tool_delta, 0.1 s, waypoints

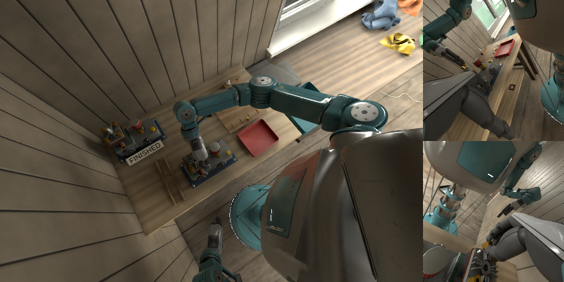R -57 763 208, 2 100 -8, 30 -9 -95, 6, tips 15 37 124, 24 60 125, 7 56 125. L -4 820 -69, 0 100 0, -5 0 -100, 64, tips 15 7 124, 15 -100 125, 7 -44 75. Base. Camera 993, -3 94 35, 100 3 0

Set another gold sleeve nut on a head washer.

R499497510499500501494t500513495i499493498m499493496 L499500500500500500499t500500500i500499500m500500500 B500500500
